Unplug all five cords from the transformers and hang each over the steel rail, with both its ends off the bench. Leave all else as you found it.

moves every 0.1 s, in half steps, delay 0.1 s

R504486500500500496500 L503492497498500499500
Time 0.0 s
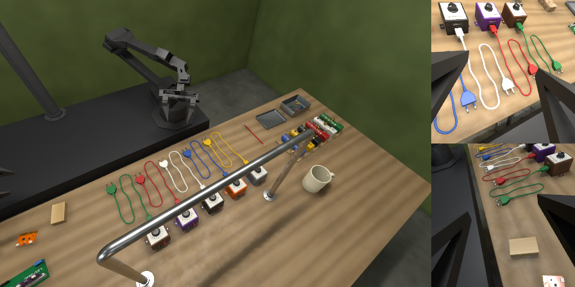C552 R375642314586540533536499407066 L481644383498550413400491497066

E510491
E535470
E567443
E591423
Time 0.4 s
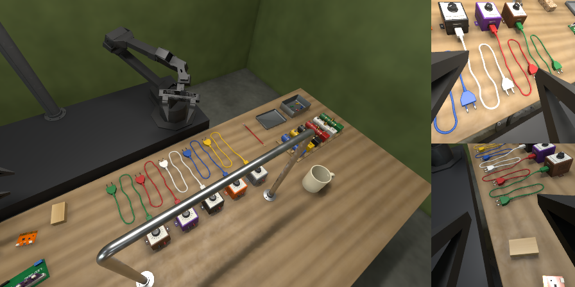C552 R375642314586539533536499407066 L481644383498550413400491497066

E595418
E578433
hold
R503486500
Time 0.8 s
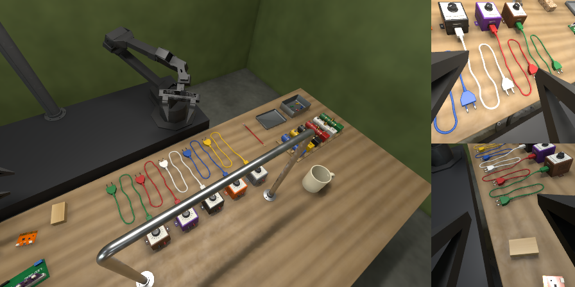C552 R375642314586539533536499407066 L481644383498550413400491497066

hold
hold
hold
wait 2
L500494490499506493500
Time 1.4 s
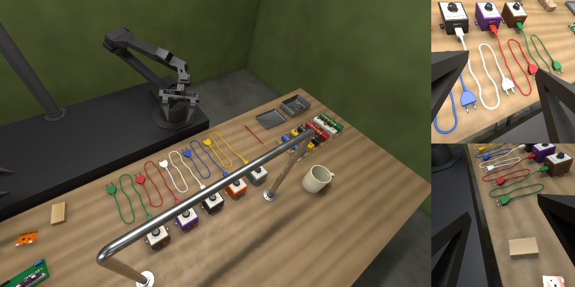C552 R375642314586539533536499407066 L481644383498550413400491497066

L495498481502514486500
L486506463506530472500
L480510447509544460500
L476516432511554450500
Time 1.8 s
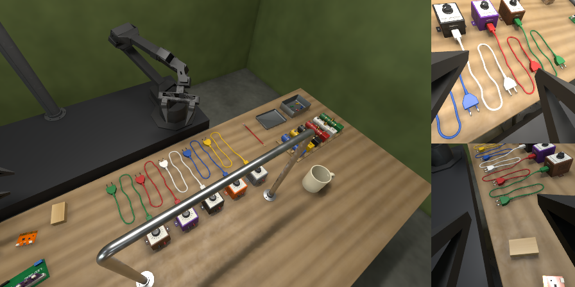C552 R375642314586539533536499407066 L480646380494552415400498505066

L475518425512560444500
L476520419512562442500
L476522416512564439500
L477522414512564439500
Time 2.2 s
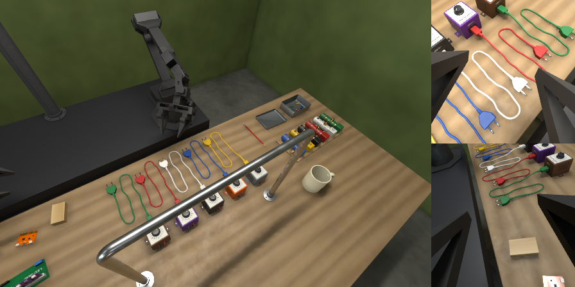C552 R375642314586539533536499407066 L475651370484562423411524538066

L475522412512566439500
L475520412511566440500
L475520412511566440500
L475520412511566440500
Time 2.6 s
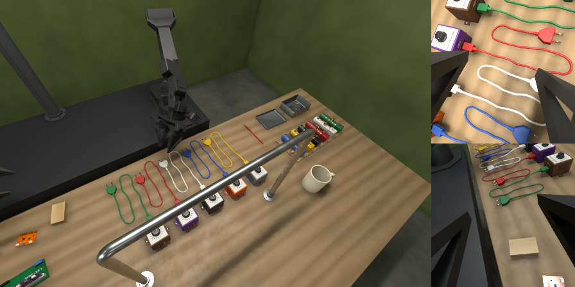C552 R375642314586539533536499407066 L471657358480574436441543568066

L475520412512568439500
L475520412512568439500
L475518412512568439500
L474520410512568439500
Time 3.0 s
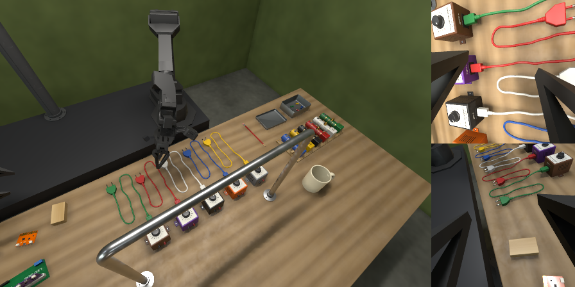C552 R375642314586539533536499407066 L466663344486586451490548587066

L476520409512568439500
L474520410511568440500
L474518410511570440500
L474516410511570440500
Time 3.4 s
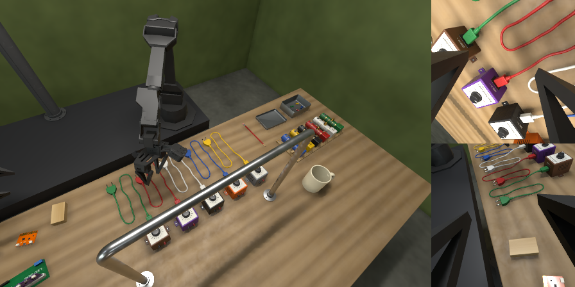C552 R375642314586539533536499407066 L462668332499592462536536586066

L474514410512568442500
L475512412511564443500
L476510416510558448500
L480504431506548457500
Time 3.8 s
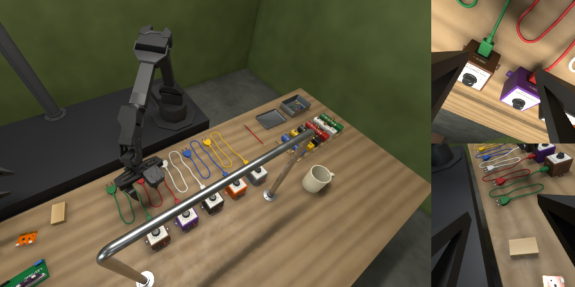C552 R375642314586539533536499407066 L459673320515593468572512569066

L483498447503536469500
L488492463501522482500
L493486475
hold
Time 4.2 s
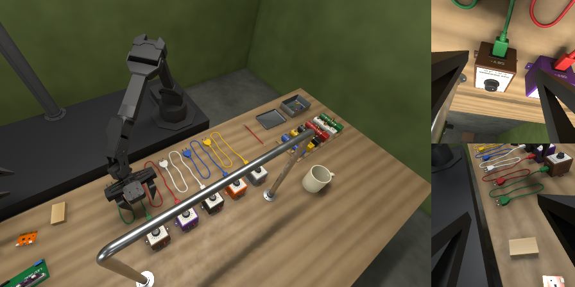C552 R375642314586539533536499407066 L457675315522592469582500557066

hold
L501494482493502501496
L506508475493502503486
L515532465491500505500
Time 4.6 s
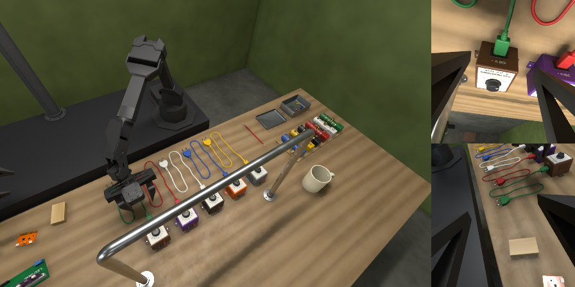C552 R375642314586539533536499407066 L457676314523592468582499557052

L527550460491498508496
L533556458491496508500
L530552461
L521544465
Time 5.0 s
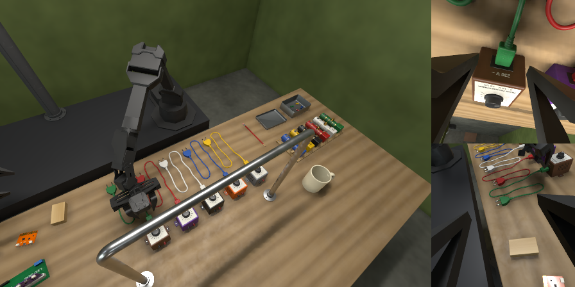C552 R375642314586539533536499407066 L461687310520592466582503557048

L512530467
L509514472
L505498478494498502497
L506488482493498501497
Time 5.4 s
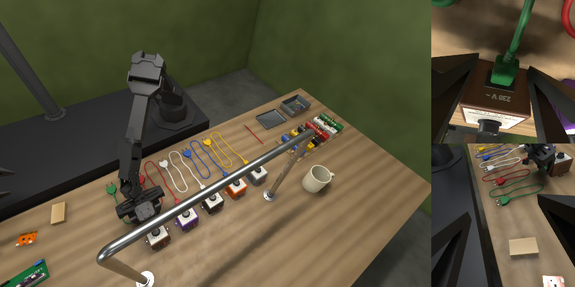C552 R375642314586539533536498407066 L462693308519592466582504557048

L505482483493498501460
L503482485493500501460
L503482485494500502481
hold
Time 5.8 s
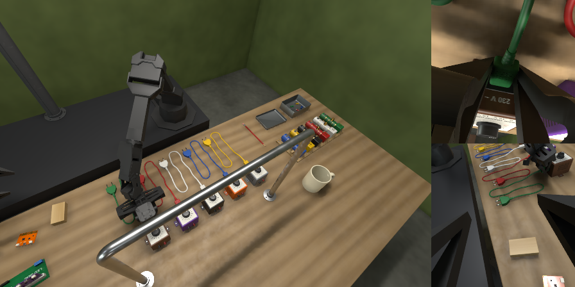C552 R375642314586539533536498407066 L463693308519592466582504557018

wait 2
L492484491496502501500
L482488497
L470492504498506501500
L458496511501508502500
L445500518503510503500
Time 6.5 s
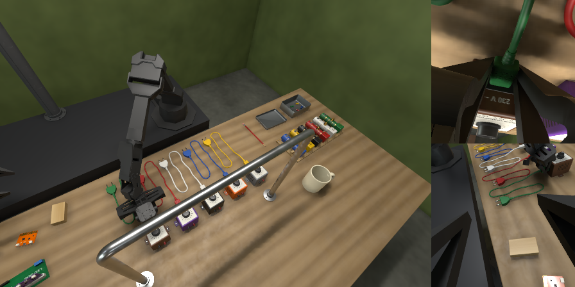C552 R375642314586539533536498407066 L462693308519592466582504557018

L433502525505512503500
L425504532
L419506537507512502500
L414506543
L415506545
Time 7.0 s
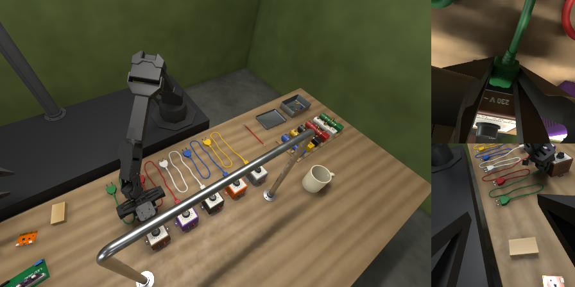C552 R375642314586539533536498407066 L462693308519592466582504557018

L433504538504510502500
L474490513496504501500
L526484500492492499500
L545484495492490499500
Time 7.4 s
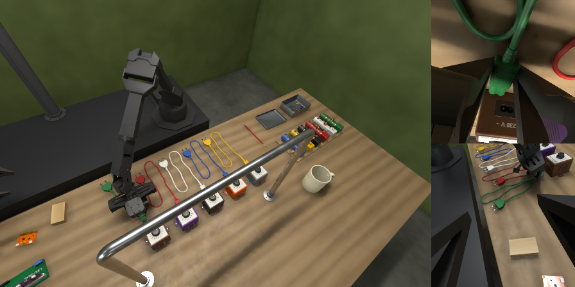C552 R375642314586539533536498407066 L453696314517593469584502553019

L547484495493490498500
hold
hold
hold
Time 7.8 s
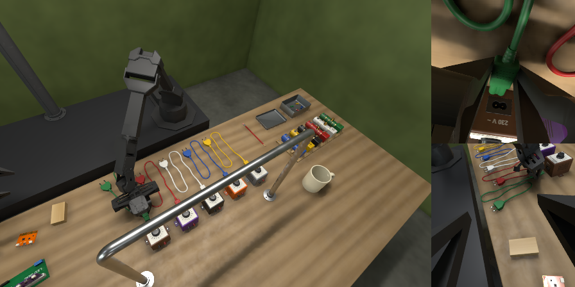C552 R375642314586539533536498407066 L457696314519593467583503556019

L517484496496496501515
hold
L516484495
hold
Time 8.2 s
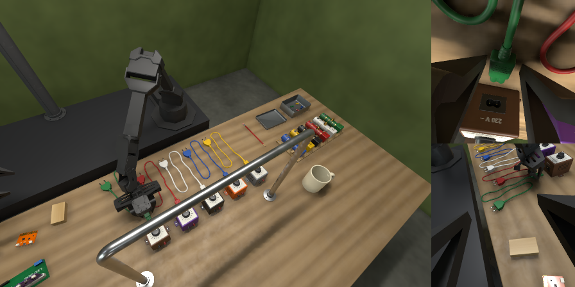C552 R375642314586539533536498407066 L458696314519593467583503556033

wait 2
L511468491
L514450492496498501503
L523418497
L534390501493498501506
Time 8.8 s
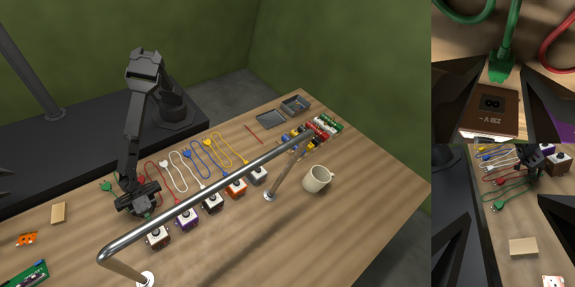C552 R375642314586539533536498407066 L458696315519593468582502557036

L558388515
L583408533493496503507
L605436551
L612454556497496503500
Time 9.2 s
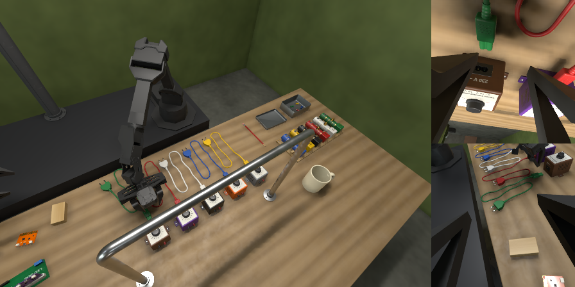C552 R375642314586539533536498407066 L467683319519593469583502556049

L594462547
L570468536
L541472519
L521474507493500501503
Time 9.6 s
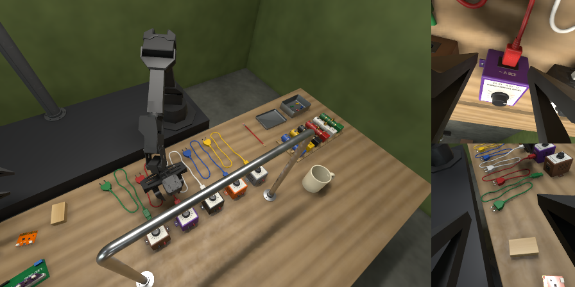C552 R375642314586539533536498407066 L481681327519594470582502558049

hold
hold
hold
hold
L507490484492500499500
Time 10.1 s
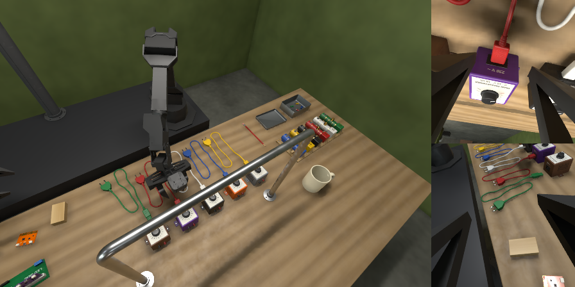C552 R375642314586539533536498407066 L483681328518594470582503558052

L511504476489498499496
L515526465489498499500
L520544461490498500495
L520548461
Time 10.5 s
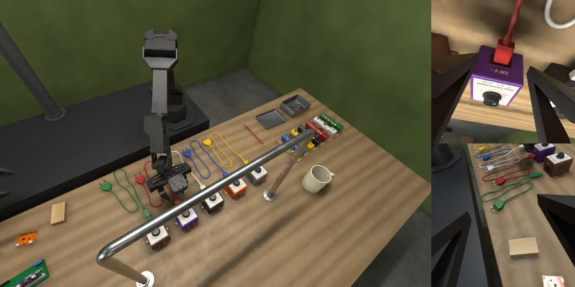C552 R375642314586539533536498407066 L483684326519593467582504558046

L520538461492498499500
L516520469
L510504477
hold
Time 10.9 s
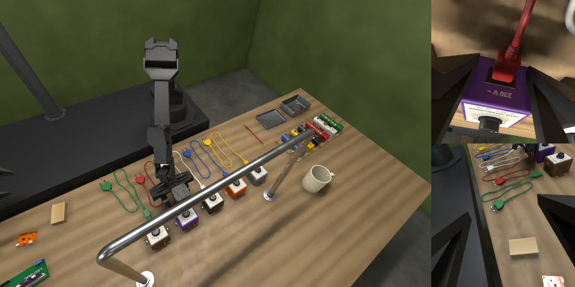C552 R375642314586539533536498407066 L485692322519592467581505558046

L506486485494500499460
L506486485494500499460
L506484485494500499460
hold
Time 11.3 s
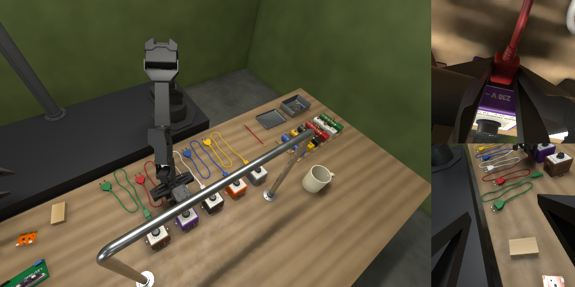C552 R375642314586539533536498407066 L486693322519592467581505558019

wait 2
L495488491496502501500
L486492498498502501500
L475498507501504502500
L465502518506506501500
L456506525507506502500
L451508532510508502500
L445508537
L444508539
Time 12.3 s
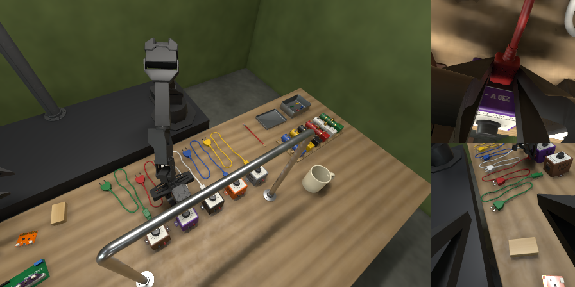C552 R375642314586539533536498407066 L485693323519593467581504558019

L455506534504504502500
L480496513494500499500
L513482497488496497500
L523478494488494497500
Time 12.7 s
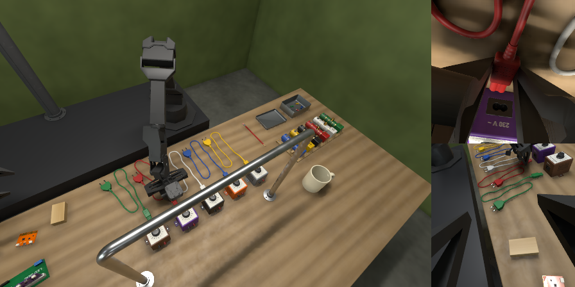C552 R375642314586539533536498407066 L479696329517594471583502556019

L523478494
hold
hold
hold
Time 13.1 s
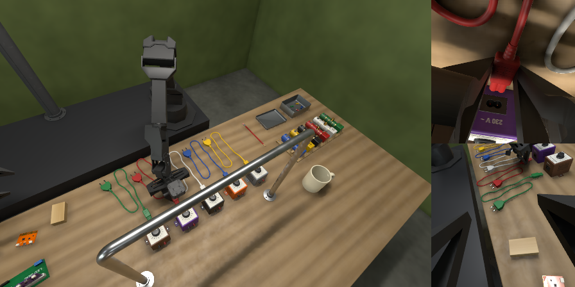C552 R375642314586539533536498407066 L481696329518593469582503558019

L508478491493498498515
hold
hold
hold
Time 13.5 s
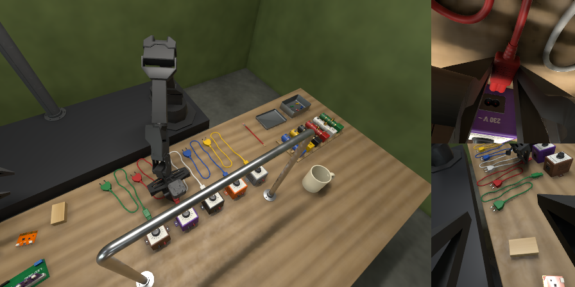C552 R375642314586539533536498407066 L482696329519593469581503558019

hold
hold
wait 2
L504464492
L507444492
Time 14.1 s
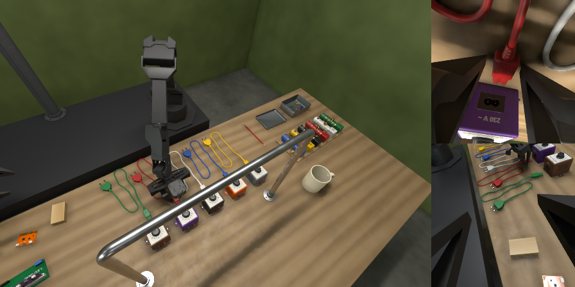C552 R375642314586539533536498407066 L482696329519593469581502558034

L517412496493500501503
L535390502493500501509
L565396517
L592416534491496502506
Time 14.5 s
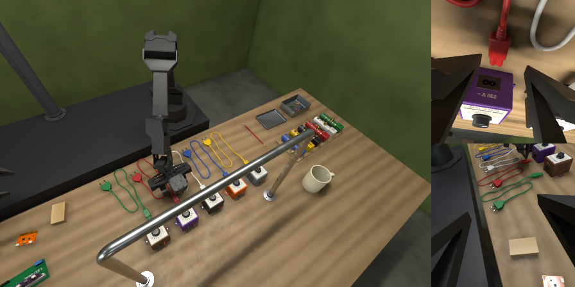C552 R375642314586539533536498407066 L484687331519593470582502557043

L606442549
L609460559496494501503
L591470550496496501500
L568474537
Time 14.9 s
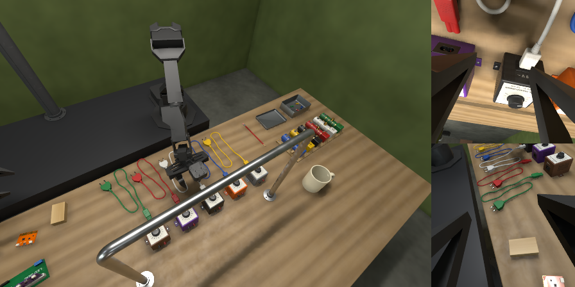C552 R375642314586539533536498407066 L499681339518593469582503558051

L542476520
hold
hold
hold
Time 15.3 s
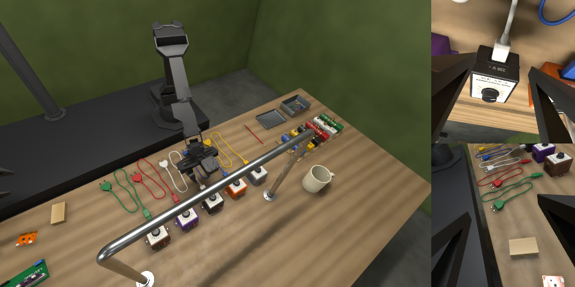C552 R375642314586539533536498407066 L506680343518594470581504558051

L509494485492500496500
L514510476489500496496
L518532465
L520550464493498498497
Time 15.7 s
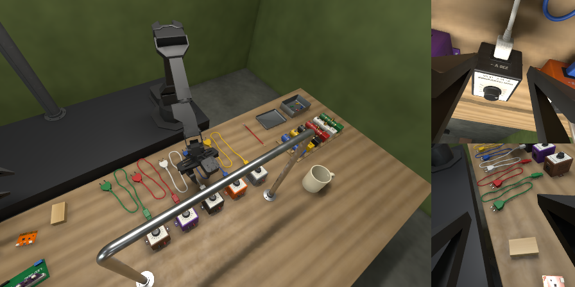C552 R375642314586539533536498407066 L506681341518593467582504558048

L521552465
L521540465
L519522472
hold
